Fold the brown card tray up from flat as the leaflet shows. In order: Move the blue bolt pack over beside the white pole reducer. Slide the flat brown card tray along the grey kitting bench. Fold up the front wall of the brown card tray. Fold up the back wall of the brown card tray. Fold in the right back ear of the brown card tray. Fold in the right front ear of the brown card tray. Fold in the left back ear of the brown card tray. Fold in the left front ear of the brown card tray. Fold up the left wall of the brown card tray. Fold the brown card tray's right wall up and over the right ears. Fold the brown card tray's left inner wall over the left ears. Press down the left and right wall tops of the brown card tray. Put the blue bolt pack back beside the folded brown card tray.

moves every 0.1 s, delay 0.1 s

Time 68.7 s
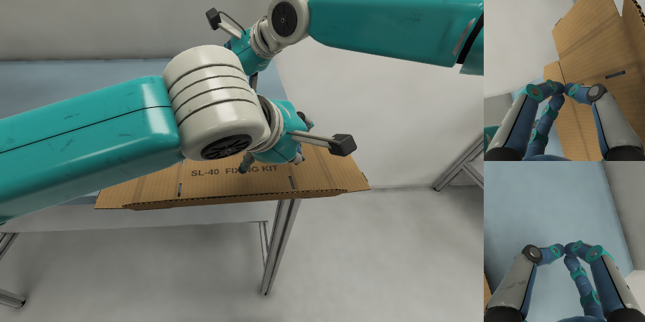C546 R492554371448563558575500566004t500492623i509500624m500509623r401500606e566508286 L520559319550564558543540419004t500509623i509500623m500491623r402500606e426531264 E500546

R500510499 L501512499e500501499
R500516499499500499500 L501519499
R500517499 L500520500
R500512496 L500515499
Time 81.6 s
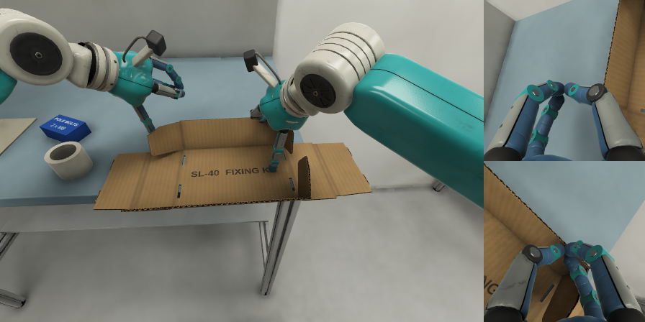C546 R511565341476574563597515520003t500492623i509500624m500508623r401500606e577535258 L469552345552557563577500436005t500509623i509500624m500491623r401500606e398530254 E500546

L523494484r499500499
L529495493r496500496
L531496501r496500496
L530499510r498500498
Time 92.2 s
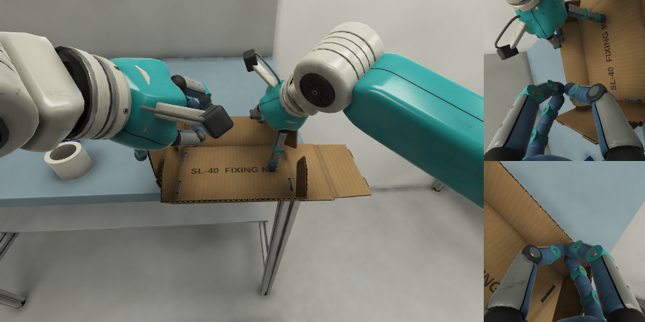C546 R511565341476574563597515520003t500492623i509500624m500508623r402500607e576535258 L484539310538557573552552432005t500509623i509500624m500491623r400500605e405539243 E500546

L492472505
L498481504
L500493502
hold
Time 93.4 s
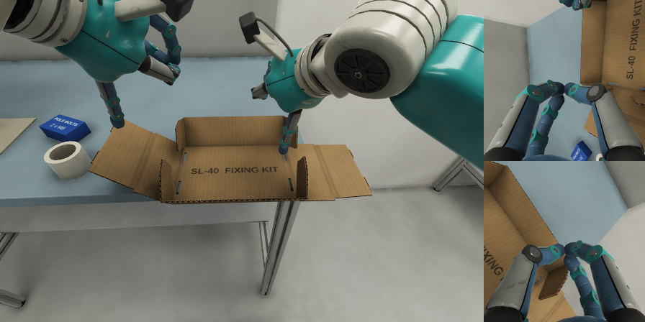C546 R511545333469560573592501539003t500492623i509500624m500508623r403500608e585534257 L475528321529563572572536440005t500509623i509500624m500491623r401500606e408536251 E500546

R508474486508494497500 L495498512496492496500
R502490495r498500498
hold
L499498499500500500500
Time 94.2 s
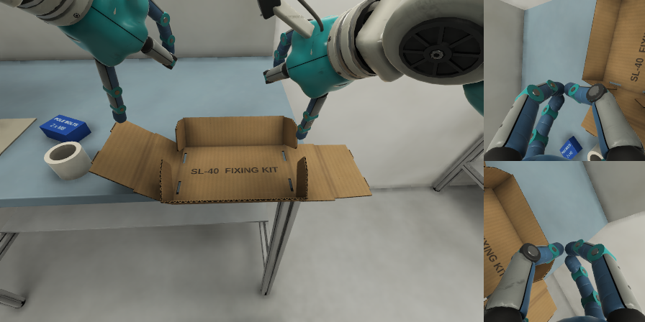C546 R514536328466554577588491546013t500486623i514500623m500513623r414500616e592533256 L473528327525566571580528447005t500509623i509500624m500491623r401500606e413536254 E500546

R542498487506492487500t500470500i531500500m500532500r524500501e547483489 L498502524492485494500
R539500486506491487500t500471500i530500500m500530500r492500498e545481486 L501504524491485495500
R535503486506491486500t500477499i524500499m500523499r484500499 L504507523491485495500
R532506487506491486500t500487499m500514499 L506510523492485495500
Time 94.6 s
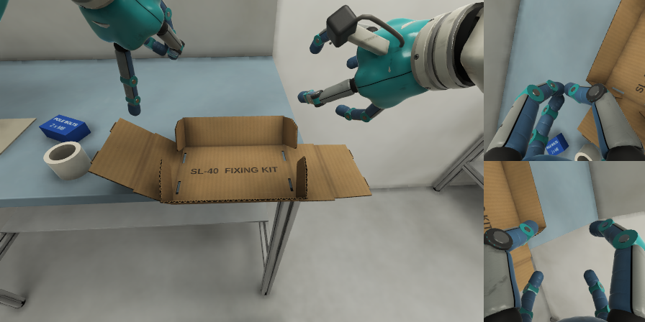C546 R532536322466554577578470555087t500449624i549500624m500550624r449500624e611526251 L472530337515573566592515463005t500509623i509500624m500491623r401500606e421534259 E500546

R529509487506492487500m500507499 L509512523492485496500
R527511487506492487500 L510515521491486497500
R523513487506491486500e524482484 L509521519491486497500
R520514487506492486500e520483486 L510528517491485497500
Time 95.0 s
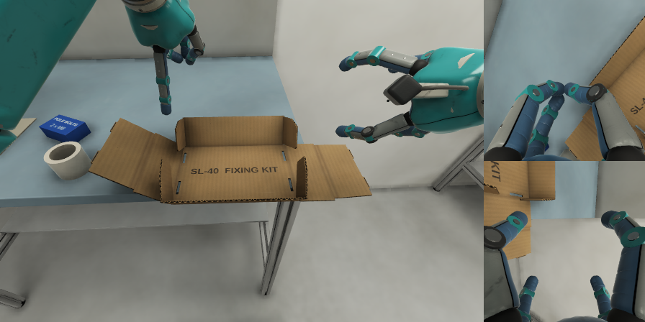C546 R545541317468554578562450560105t500441623i559500623m500559623r440500623e625518242 L475537347506581558598505483005t500509623i509500624m500491623r401500606e432530265 E500546

R517515486506492486500e515488485 L511536516491485497500
R514517486506492486500 L512541512492487497500
R512521486506492486500 L508537506495492498500
R510525485505492487500 L503530500
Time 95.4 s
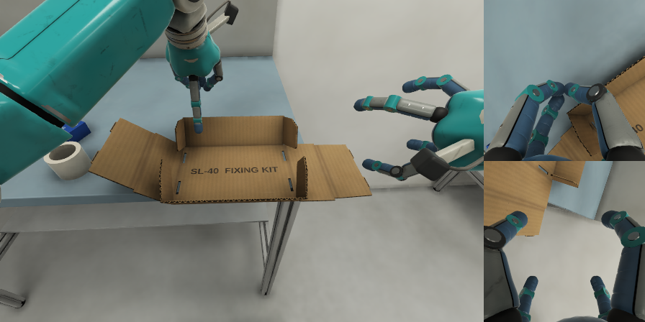C546 R553551310469553579538431561105t500441623i560500623m500559623r440500623e632513234 L480556354499588547600499504005t500509623i509500624m500491623r401500606e443526269 E500546

R506530486505492487500 L501527498e498504495
R502534489505492486500 L501525498e498504496
R497536494505491486500 L500520499e499503497
R494534498505492487500 L501514499
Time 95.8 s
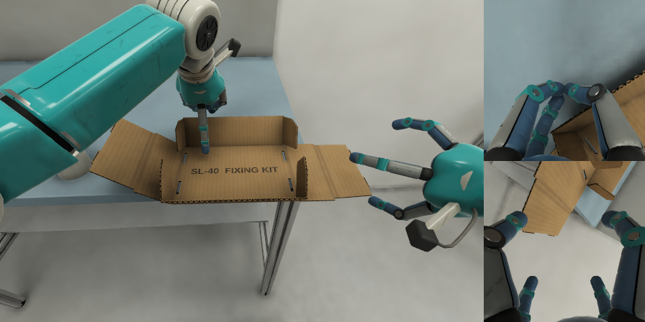C546 R554564306470553579518422559105t500441623i560500623m500559623r440500623e632515230 L481567353499588547600499505005t500509623i509500624m500491623r401500606e443527267 E500546

R495520499503495492500 L500511499
L500510499
R500499500500500500500 L499509498
hold
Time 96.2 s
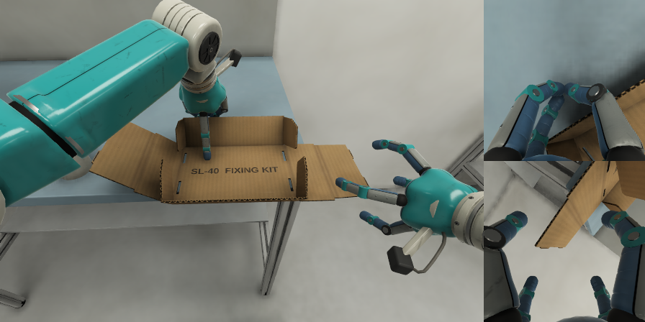C546 R552572306470553579506418557105t500441623i560500623m500559623r440500623e628520230 L481570354499589546600499504005t500509623i509500624m500491623r400500605e444527267 E500546

hold
hold
hold
hold
R500497500
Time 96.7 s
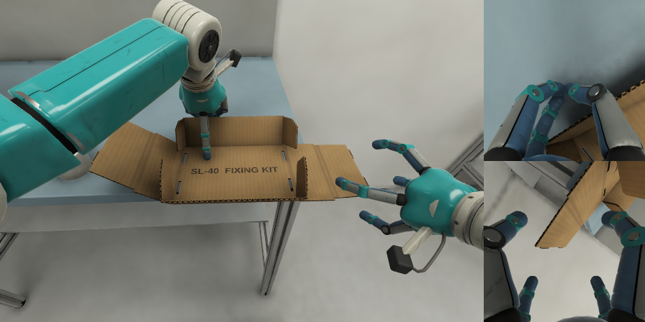C546 R552572306470553579507418557105t500441623i560500623m500559623r440500623e628520230 L481571354499589545600499504005t500509623i509500624m500491623r400500605e444527268 E500546

R501497501
hold
hold
hold
R499501509 L499508498
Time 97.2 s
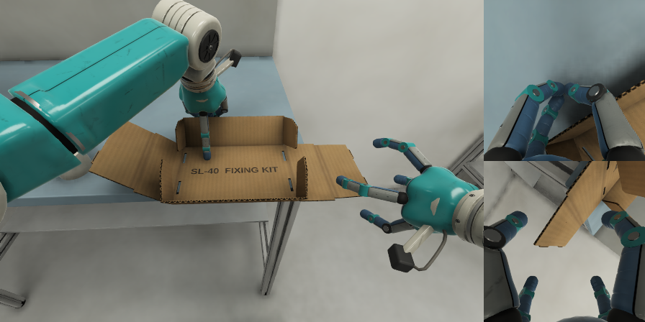C546 R553571306470553579507418557105t500441623i560500623m500559623r440500623e628519230 L481571354499590545600499504005t500509623i509500624m500491623r400500605e444527268 E500546

R498503519e494502516 L499509498
R498501524e494500519
R498495522e496497518 L499509497
R498478513499501500500e503490516
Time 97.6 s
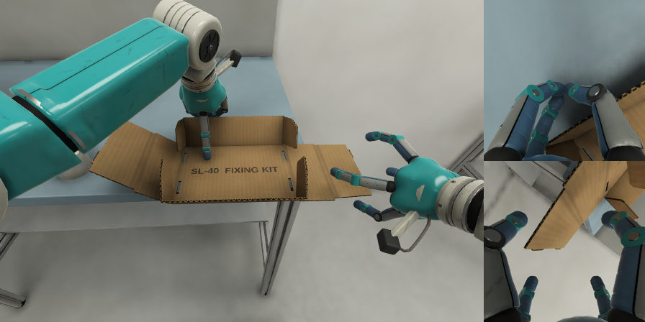C546 R552573313470553579507418557105t500441623i560500623m500559623r440500623e627520235 L481571354499590544600499504005t500509623i509500624m500491623r400500604e444526268 E500546

R498463503498503500500e508484515 Lr501500501
R496458500496506503500e506485515
R494461501494509506500e501491515
R490466501492511509500
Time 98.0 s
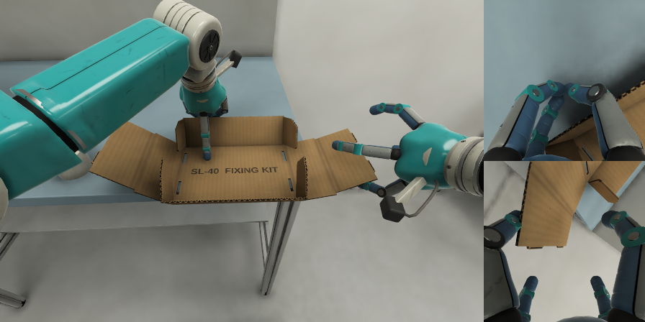C546 R551560316473555579511420559106t500439623i560500623m500559623r440500623e629514242 L481571354499590544600499504005t500509623i509500624m500491623r400500605e444526268 E500546

R488472501492512511500
R489482501492512512500
R491490500492512512500t500502501
R493495500492512512500
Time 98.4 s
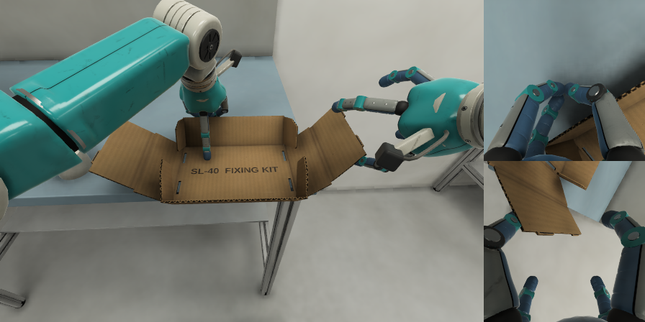C546 R546549317478562576536433565106t500440623i560500623m500559623r440500623e624517247 L481571354499590544600499504005t500509623i509500624m500491623r400500605e444526268 E500546

R496499499492513512500
R498501499492513512500
R498502498492513512500e491510498
R499503498492514511500
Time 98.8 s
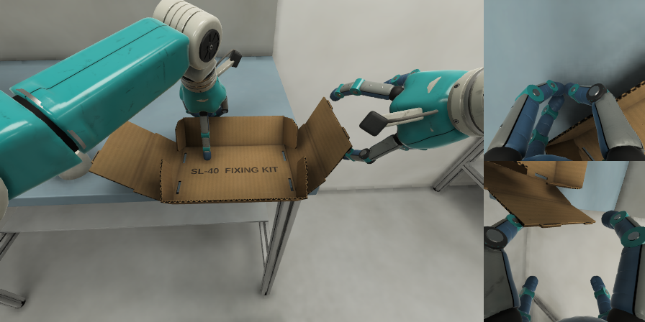C546 R545549316480566572557448564105t500441624i560500623m500559623r440500623e620521246 L481571354499590544600499504005t500509623i509500624m500491623r400500605e444526268 E500546

R500505498492514510500
R502507497492513510500t500499499
R501510497491513509500
R498518498488511505500
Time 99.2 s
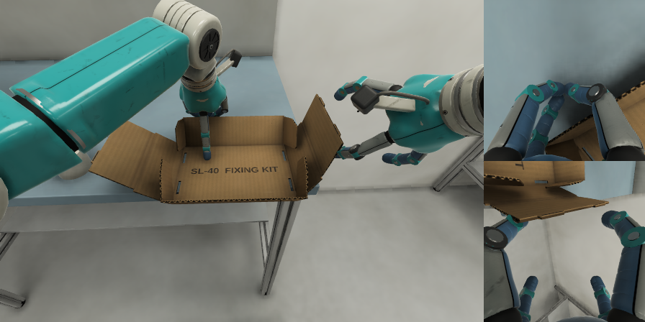C546 R545551315483572567576466555104t500442624i560500623m500559623r440500623e616525244 L481571354499590544600499504005t500509623i509500624m500491623r400500605e444526268 E500546

R494524500487507501500e485506509
R495515501492498495500t500498500
R498503499498489491500
R499501489500489492500
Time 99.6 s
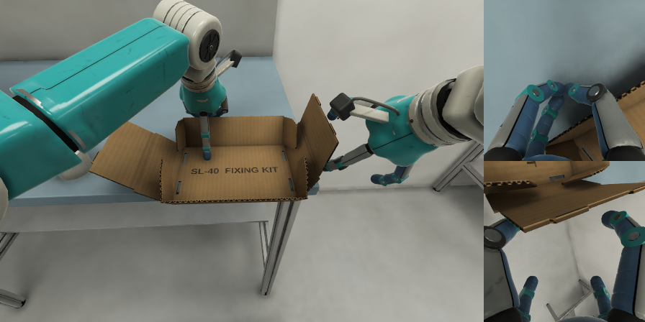C546 R544560314488582556581476553105t500441623i560500623m500559623r440500623e611528247 L481571354499590544600499504005t500509623i509500624m500491623r400500605e444526268 E500546

R497503478499493495500
R495506469498499499500
R494507466498504502500t500501500
R495504478
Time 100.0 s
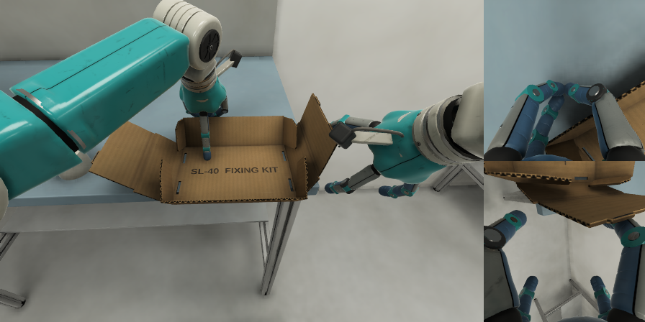C546 R542562304488584554574472561106t500440623i560500623m500559623r440500623e612530242 L481571354499590544600499504005t500509623i509500624m500491623r400500605e444526268 E500546

R498500493
hold
hold
R494500495502503502500e496504497 L504508497504506501500
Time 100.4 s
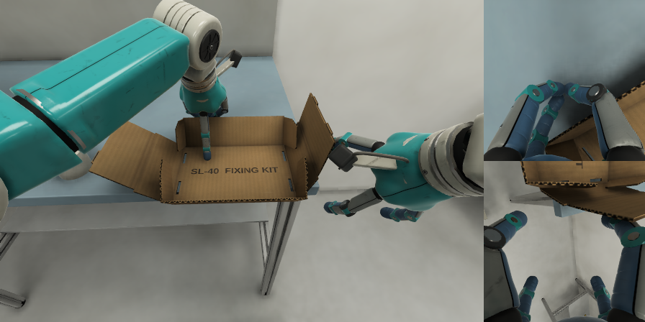C546 R542563300489584553576472559106t500440623i559500623m500559623r440500623e612530240 L481571354499590544600499504005t500509623i509500624m500491623r400500605e444526268 E500546

R487501490503505503500 L509508497504513500500
R484502490504505503500 L511509496504516500500
R483501494504506503500 L511509496504516500500
R485501497502508504500 L511509495504516500500
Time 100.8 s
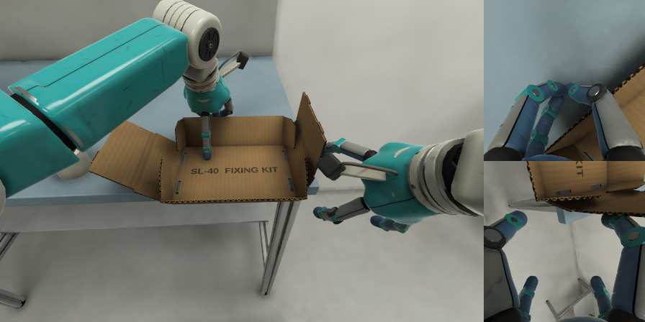C546 R536564297489581558581473553106t500440623i559500623m500559623r440500623e606535237 L486571354508590543599499484005t500509623i509500624m500491623r400500605e443526269 E500546

R488501500500509505500 L510509494504516499500
R492500507498508503500 L510509493504516499500
R494498513497506501500 L510510492504517499500
R496496519496502499500e490497520 L510510492503517499500t500501501
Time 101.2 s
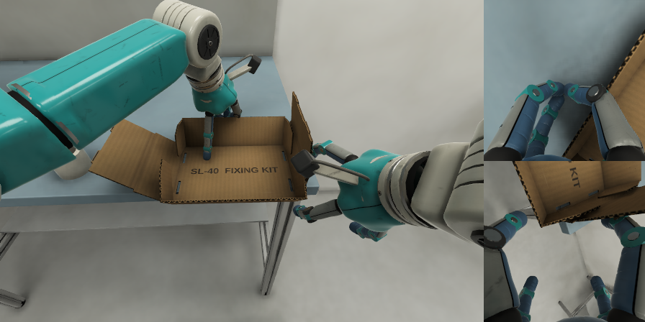C546 R532565298491580559588478543106t500440623i559500623m500559623r440500623e600538236 L491571352517590541593499463004t500508623i509500624m500491623r400500604e442526270 E500546

R497496520495498498500 L508510491503515499500r501500501
R498497513i502500500 L504510493504510499500
R499498504 Lr501500501
hold
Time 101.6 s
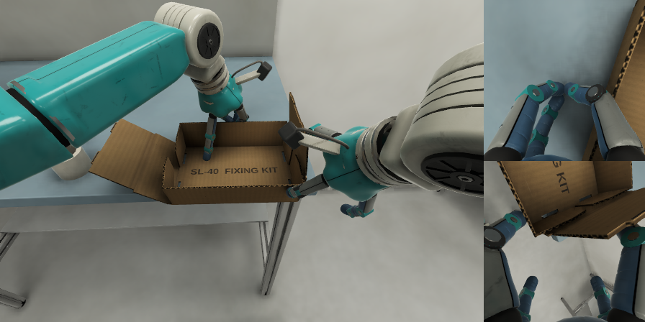C546 R531564304493584554587479544106t500440623i559500623m500559623r440500623e597537243 L495571350525590536583499445005t500509624i509500624m500491623r399500604e441525270 E500546

hold
hold
hold
R497497506500494496500 L496509498503498498500
R495496511501487492500 L495509499503497498500
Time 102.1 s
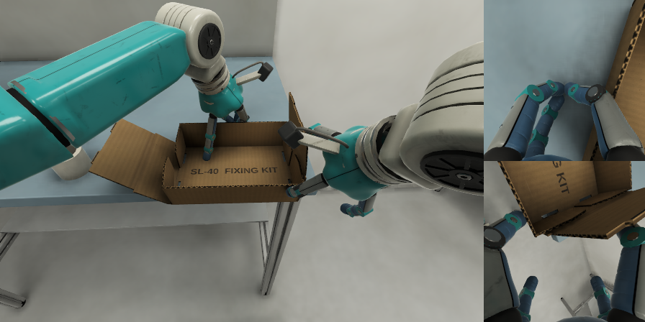C546 R530564305493584554587478545106t500440623i560500623m500559623r440500623e597537244 L495571350525590537583500445005t500509624i509500624m500491623r399500604e441525270 E500546

R493495512501484491500 L495509500503496497500t500499499
R492496511500483492500t500501501i504500500 L495509500503496497500
R491497510498483493500i507500499 L496509499r501500501
R491498509496484494500i508500499e501487523
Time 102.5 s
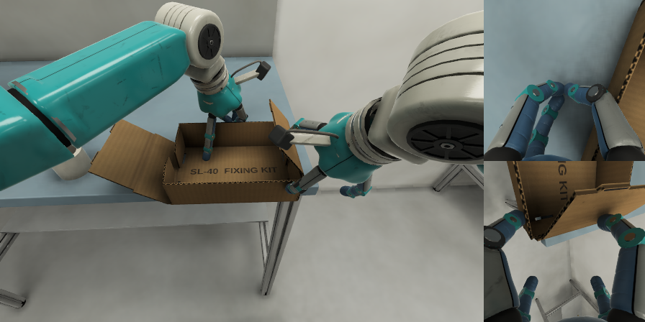C546 R528563309490584553570468564107t500439623i555500624m500559623r440500623e598533251 L494571351523590538586500448004t500508623i509500624m500491623r399500603e442525270 E500546

R492500508493485494500i508500499 L497509498
R492501508490486493500t500502500i507500499
R492502508488488493500
R493503507486490494500
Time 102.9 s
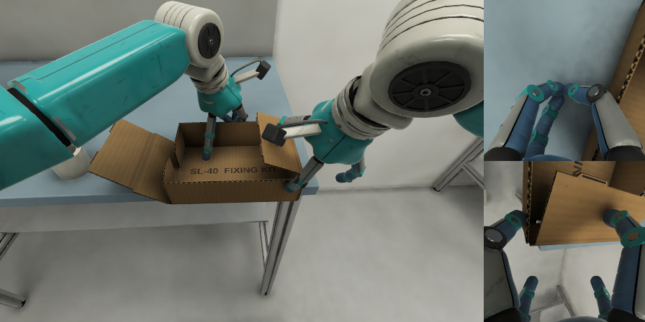C546 R525563312488591540551471581106t500440623i562500623m500559623r440500623e597528261 L494571351523590538586500448004t500508623i509500624m500491623r399500603e442525270 E500546

R494504506485492494500
R495506504485495494500i500500499
R495511499488503496500i499500500
R495516494492511497500i498500500 Lt500501500
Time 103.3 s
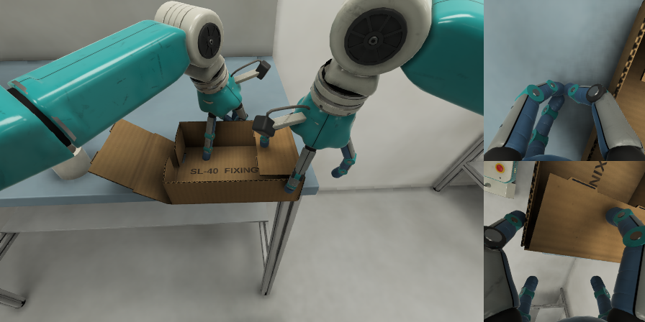C546 R523566314493598519542485590106t500440623i564500622m500559623r440500623e591523269 L494571351523590537586499449004t500508623i509500624m500491623r399500603e442525270 E500546

R497518493494515498500i498500501
R500518494494515499500t500499500i497500501
R503517495494515499500i496500501
R505516496495514498500
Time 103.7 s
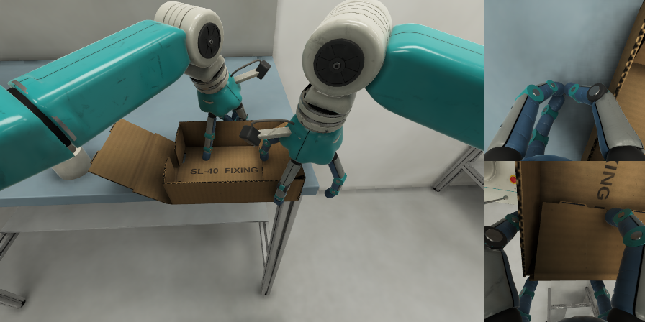C546 R522573311498599511560493580105t500441623i563500622m500559623r440500623e586527267 L494571351523590537586499449005t500509623i509500624m500491623r398500603e442525270 E500546

R505515498497509499500i495500501
R504513499i494500501 Lt500499500
R502507500 Lt500498500
Ri494500502
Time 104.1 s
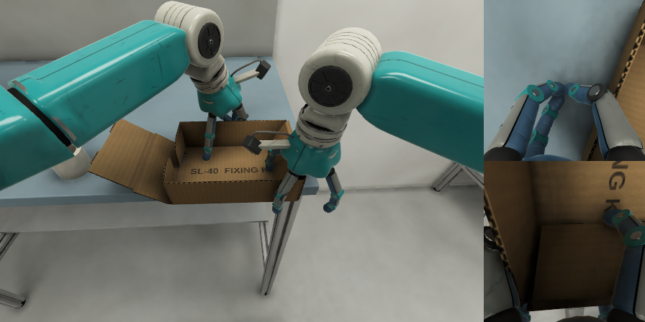C546 R524579310499600508568495573106t500440623i562500622m500559623r440500623e584529265 L494571351523590538586499449005t500509623i509500624m500491623r399500603e442525270 E500546

Ri494500502 Lt500498500
Ri493500502 L497509498503499498500t500499500
Lt500501500
Ri493500502 L497506497
Rt500501500i492500502 L494488495506501497500e484512489
L492468493509502495500e477514487
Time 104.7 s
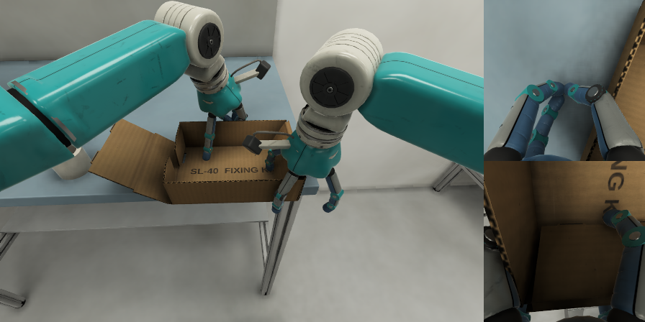C546 R524579310498600508568495573106t500440623i561500623m500559623r440500623e584529265 L494571351523590538586499449004t500509624i509500624m500491623r399500604e442525270 E500546

L491453492510503494500
L489450490508503495500
Ri492500502 L487452488507503497500
L485454487507503497500r499500499
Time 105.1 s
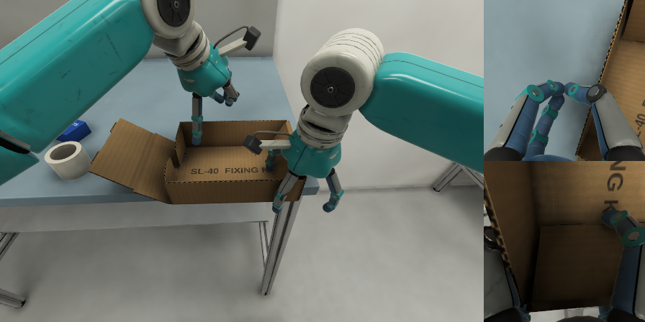C546 R524579310498600508568495573105t500441623i561500623m500559623r440500623e585529264 L490554347530583547584500446005t500509624i509500624m500491623r401500606e433530266 E500546

L479459485507503496500
L471466483507504496500
Ri491500501 L462475484507504496500r500500499e465507484
L456483486507503497500
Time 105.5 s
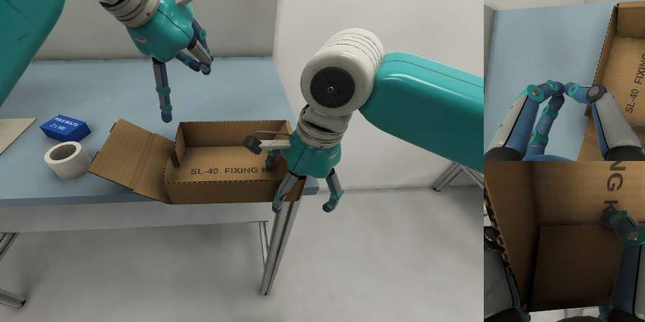C546 R524579310498600508568495573105t500441623i561500623m500559623r440500623e585529264 L481536340537576554581502442005t500509624i509500624m500491623r401500605e424533262 E500546

Rt500499499 L453489487506503497500
L454495487506503496500r497500497
L457508487507503496500
Ri491500502 L463522489507503496500
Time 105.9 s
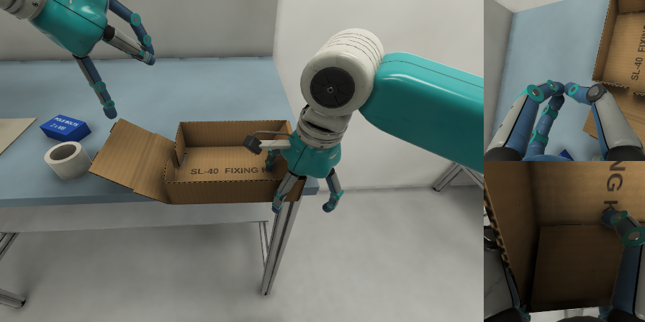C546 R524579310498600508568495573106t500440623i561500623m500559623r440500623e585529264 L460531334543568559578504438005t500509624i509500624m500491623r403500608e407536250 E500546

Rt500500501 L479534491507503496500r499500499
L494538493507503496500
Ri490500502 L500524496
Rt500501500 L501507499
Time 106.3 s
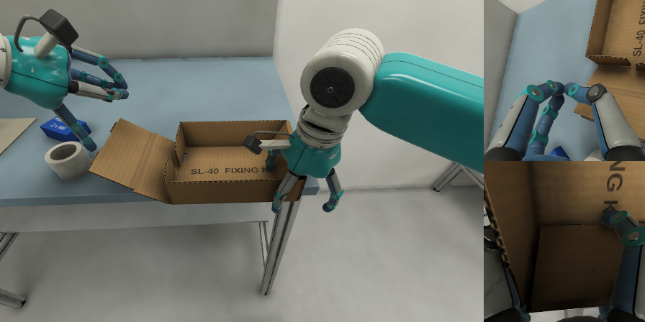C546 R524579310498600508568495573106t500440623i561500623m500559623r440500623e585529264 L450544330550558564576506435005t500509624i509500624m500491623r400500605e401540232 E500546

R502503500t500501500 L501500500
L500499500500500500500
L500499500
hold
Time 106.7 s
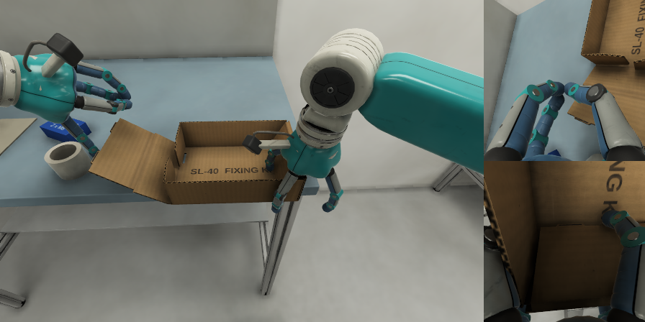C546 R524579310498600509568495573106t500440623i560500623m500559623r440500623e585529264 L450546330551557564576506435005t500509624i509500624m500491623r400500605e401540231 E500546

L503498500
Ri490500501 L513494501500497501500
L524489503501495501500
L530483504501495501500
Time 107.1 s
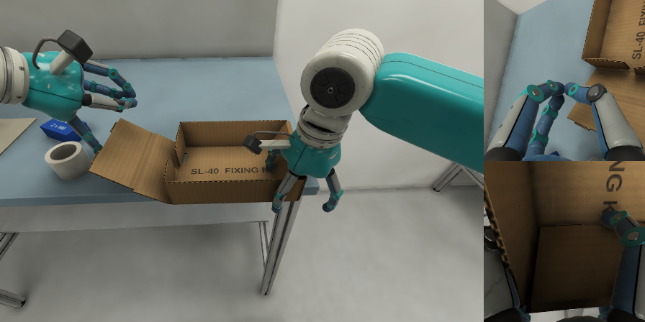C546 R524579310498600509568495573106t500440623i560500623m500559623r440500623e585530264 L454545330548557566577507437005t500509624i509500624m500491623r400500605e403541231 E500546

L530480503501494501500
Ri489500502 L531481503501494501500
L533485504500494501500
L534490505500494501500
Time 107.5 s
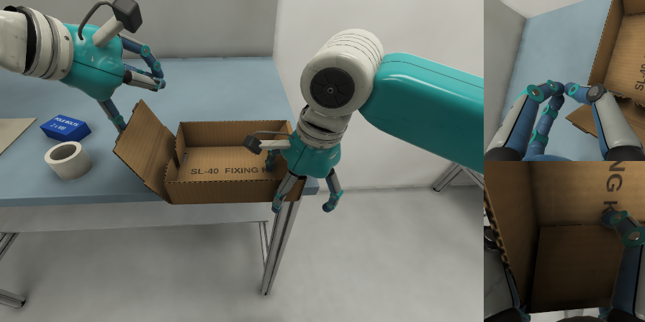C546 R524579310498600509568495573106t500440623i560500623m500559623r440500623e585530264 L467538331542557570582509444005t500509624i509500624m500491623r400500605e415543237 E500546

L533496506501494501500
L529501506501494500500
L525506505501494500500
Ri489500502 L523510505500493501500e521499500
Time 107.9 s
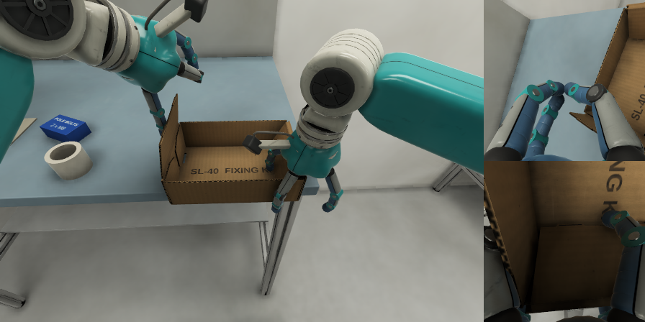C546 R524579310498600509568495573106t500440623i560500623m500559623r440500623e585530264 L480537334535557574587510452005t500509624i509500624m500491623r400500604e429543240 E500546

L522515505500493502500e521499499
Ri489500502 L519520505500493502500e521499496
L515523504500493502500e518500494
L510527502500496504500e510500495
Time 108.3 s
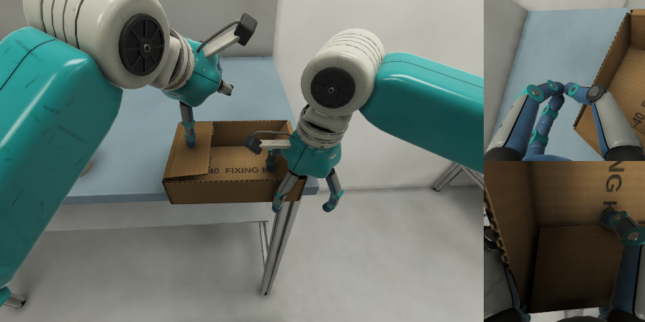C546 R524579310498600509568495573106t500440623i560500623m500559623r440500623e585530264 L489545336524559577591514461005t500509624i509500624m500491623r399500604e439543240 E500546

L505529500499499506500
L500529498499501506500
Rt500501501 L495527497499501506500
L494517498
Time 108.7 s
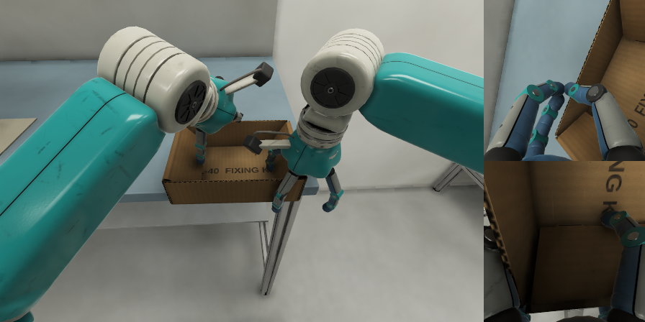C546 R524579310498600509568495573106t500440623i560500623m500559623r440500623e585529264 L490557336518562576590521462005t500509624i509500624m500491623r402500606e441543238 E500546

L497505499500500501500r500500499
hold
Lr498500498
Lr496500496
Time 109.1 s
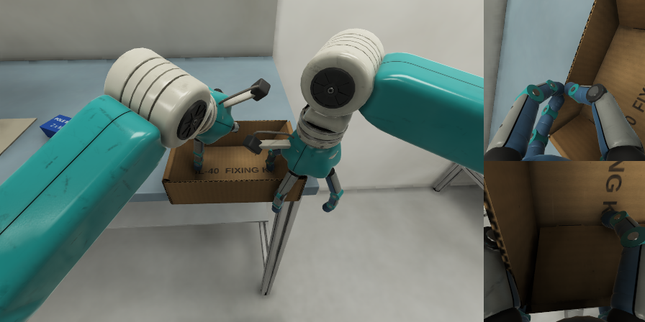C546 R524579310498600509568495573105t500441624i560500623m500559623r440500623e585530264 L489560336516563576589523462005t500509624i509500624m500491623r404500609e441543237 E500546

Rt500500499 Lr496500496
R504500498 L497500499500502501500r498500498
R506495496 L492501495500503503500r498500498
R510493495500501496500e506496503 L489501492501503504500
R512493497503501494500 L488501491501504505500
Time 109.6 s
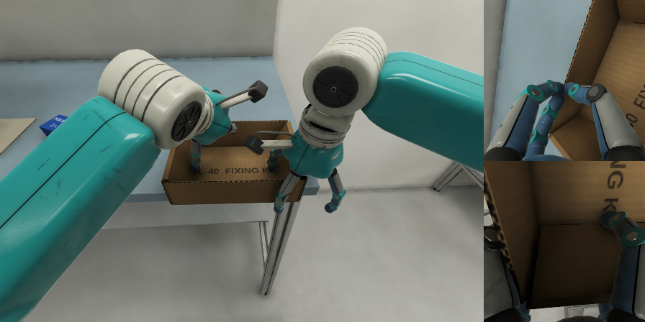C546 R525578309499600508568495573105t500441623i558500624m500559623r440500623e586529264 L488560334517563576588525460005t500509624i509500624m500491623r404500609e438544235 E500546

R514494500502501490500 L486503491501505507500r496500496
R515493501500502486500 L483504492501505508500r494500494
R515492502496503485500i480500502 L482504492500506510500r494500495
R513491503492504486500i477500503 L484504491500507511500r493500495
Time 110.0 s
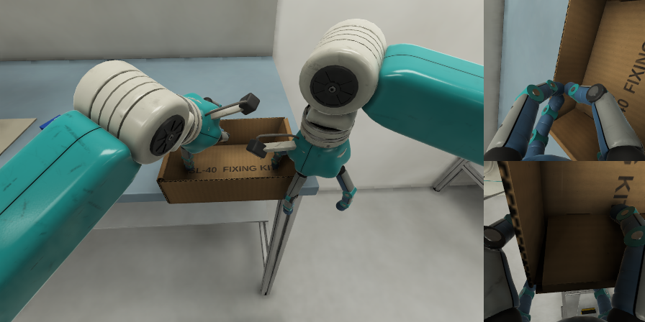C546 R528576308510599510566485574105t500441623i569500622m500559623r440500623e585527266 L485561331518563576585529456005t500509624i509500624m500491623r416500618e434545233 E500546

R510493508493504490500i476500502 L487503499501505509500r493500495
R506495515i478500502 L490501511r493500495e489497514
R507498520i476500502 L492500519500502504500r493500495e492495520
R506499522i475500502 L493500522r490500494
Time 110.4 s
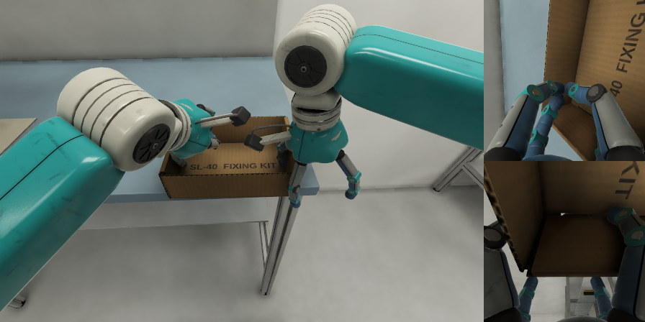C546 R531574312523597502565483575105t500441623i565500622m500559623r440500623e580524272 L482562331517564575580535451005t500509624i509500624m500491623r427500624e430545235 E500546

R505499522i475500502 L492499521r486500492
R506499521i474500502 L492499520r481500490
R506500516i474500502 L493500516r481500490
R506502508i473500502 L495502507r481500489
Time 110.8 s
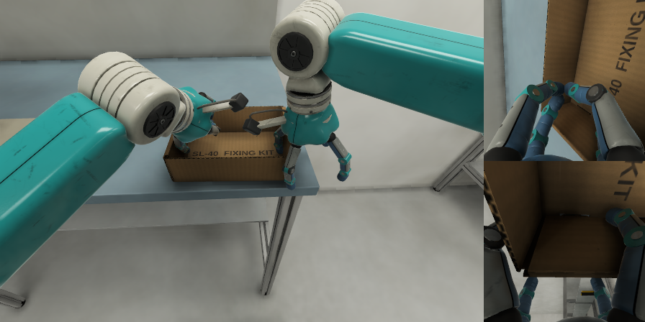C546 R530574322523597502564483575105t500441623i564500622m500559623r440500623e575520277 L482563341518564575580535451005t500509624i509500624m500491623r427500624e431542243 E500546

R506504502i473500501 L495504501
R506504500i473500501 L495506499
R506503500 L495506500
L495505500
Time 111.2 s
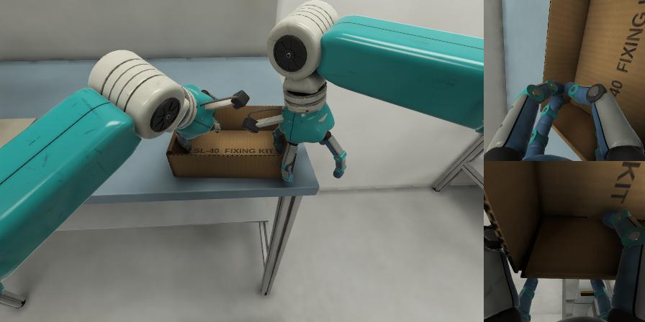C546 R529576323523597502565483574105t500441623i560500623m500559623r440500623e574520277 L482564342518564575579536451005t500509624i509500624m500491623r426500623e431542244 E500546

Lr482500489
R508501500 Lr482500489
hold
R505502499500503501500i476500501 L497501503499500501500
